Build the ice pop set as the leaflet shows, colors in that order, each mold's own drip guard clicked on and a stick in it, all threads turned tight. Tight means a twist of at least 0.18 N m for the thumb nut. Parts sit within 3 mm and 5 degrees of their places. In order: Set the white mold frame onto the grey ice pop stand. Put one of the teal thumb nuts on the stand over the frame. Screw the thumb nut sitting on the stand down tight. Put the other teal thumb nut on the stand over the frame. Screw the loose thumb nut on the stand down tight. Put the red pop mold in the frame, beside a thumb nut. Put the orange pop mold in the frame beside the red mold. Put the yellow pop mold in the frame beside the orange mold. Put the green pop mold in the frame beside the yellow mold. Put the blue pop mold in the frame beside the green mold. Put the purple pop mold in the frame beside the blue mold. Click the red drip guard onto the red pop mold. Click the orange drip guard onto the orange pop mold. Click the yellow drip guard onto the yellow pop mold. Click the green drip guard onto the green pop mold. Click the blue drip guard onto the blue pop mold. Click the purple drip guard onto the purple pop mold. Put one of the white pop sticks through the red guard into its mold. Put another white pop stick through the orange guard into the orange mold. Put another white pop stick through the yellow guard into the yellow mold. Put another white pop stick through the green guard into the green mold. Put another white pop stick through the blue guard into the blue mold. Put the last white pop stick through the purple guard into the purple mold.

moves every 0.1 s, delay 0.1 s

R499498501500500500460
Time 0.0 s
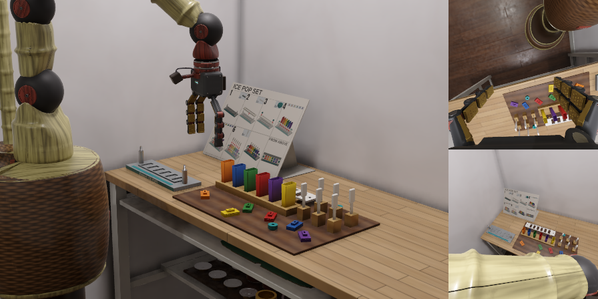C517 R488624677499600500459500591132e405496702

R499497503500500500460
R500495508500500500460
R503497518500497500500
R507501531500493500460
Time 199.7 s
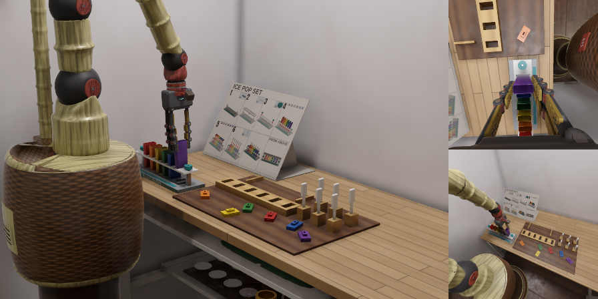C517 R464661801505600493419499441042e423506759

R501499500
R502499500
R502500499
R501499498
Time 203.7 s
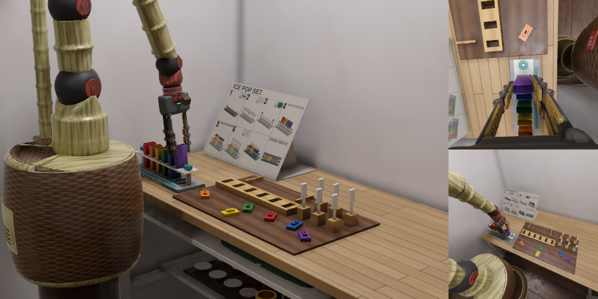C517 R464665801511599495420505440042e423507761

R500500499500500499500
hold
R500500499
R499500499
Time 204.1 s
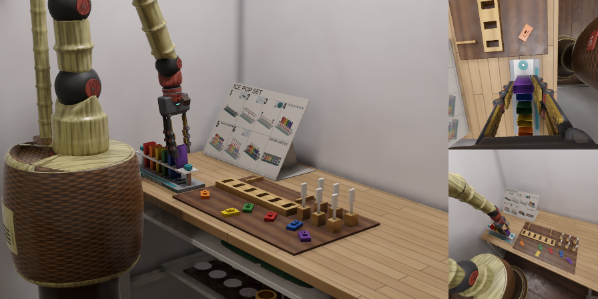C517 R464666801511599494420505440042e423508761

R499500499500500499500
R499500499
R500500499
R500500499
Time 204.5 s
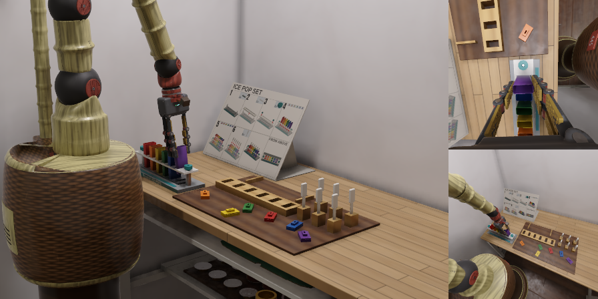C517 R463666801512599494420506440042e423508761

R500500499501500499500
R500500499501500498500
hold
R500499499500500499500
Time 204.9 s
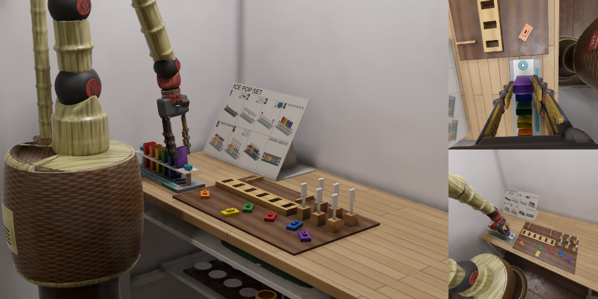C517 R463667801513599494420507440042e423508761

R500500499
R500501499500500499500
hold
R500500499
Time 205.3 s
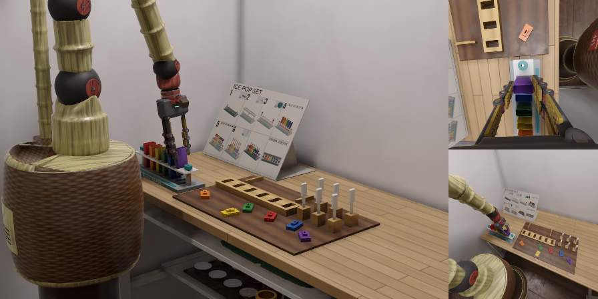C517 R463668801513599494420507441042e423509762

R500500498500500499500
hold
hold
R500500499501500499500
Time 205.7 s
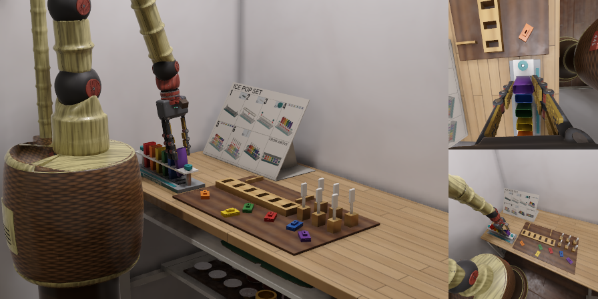C517 R463668801514599494420508440042e423509762

hold
R500500499
R500500499500500499500
hold
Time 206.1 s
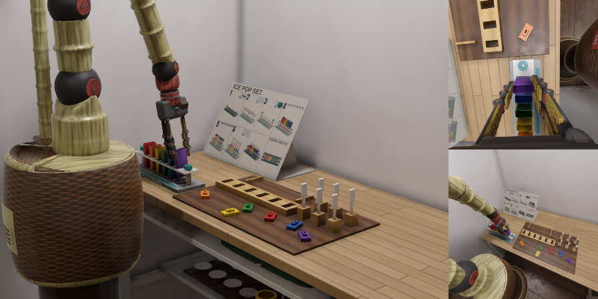C517 R463669801515599494420508441042e423510762

R500500499
R500500499
R500500499501500499500
R499500498
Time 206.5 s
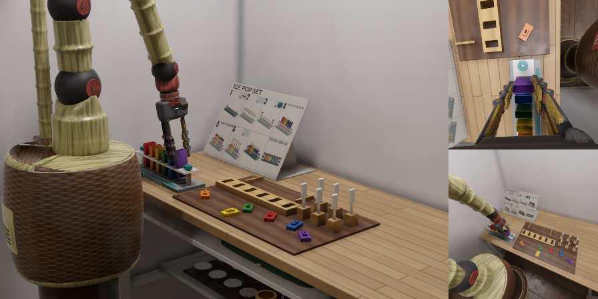C517 R463669801515599494420509441042e423510763

R499500499500500499500
R500500499
R500500499500500499500
R500500498
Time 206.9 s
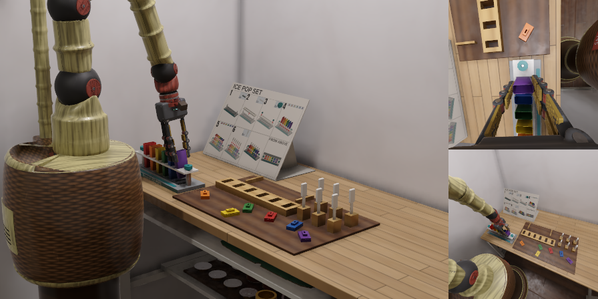C517 R463670801516599494420509441042e423510763

R499500498
R500500499500500499500
R500501499
R500500499500500499500
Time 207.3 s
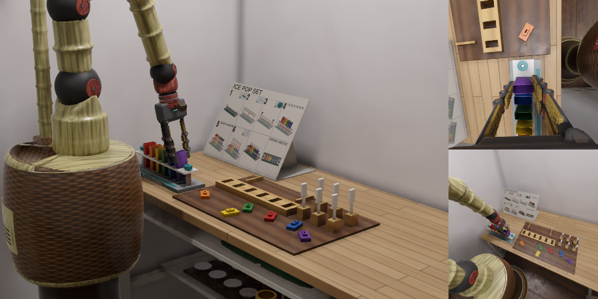C517 R463671801517598494420510441042e422511763

R499500498
R499500499501500499500
R500500499
R500500499500500499500
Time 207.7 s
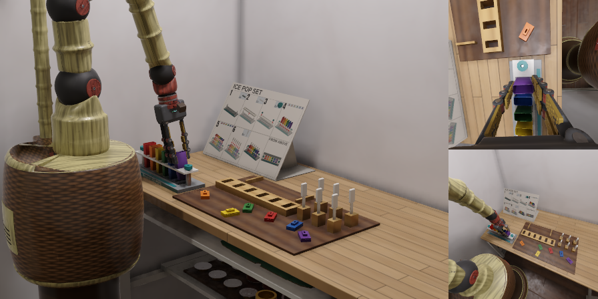C517 R463671801518598495420511441042e422511763

R500499499500500499500
R500500499
hold
R500500499
